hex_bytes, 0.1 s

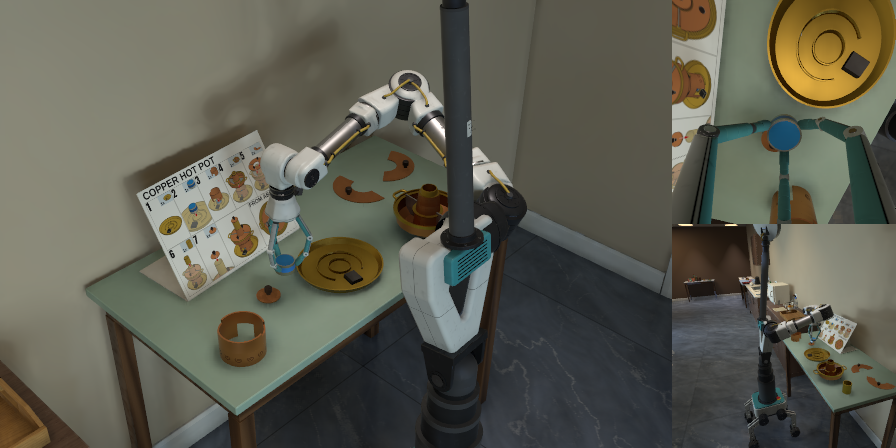R -132 1359 1768, -1 100 0, 55 0 -84, 45, tips 0 -29 198, 25 15 199, -24 14 199. Base. Camera 1449, 0 58 82, 100 0 0

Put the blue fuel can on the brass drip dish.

9258228177FE7FE79FD41800800800800800800800800800800800800
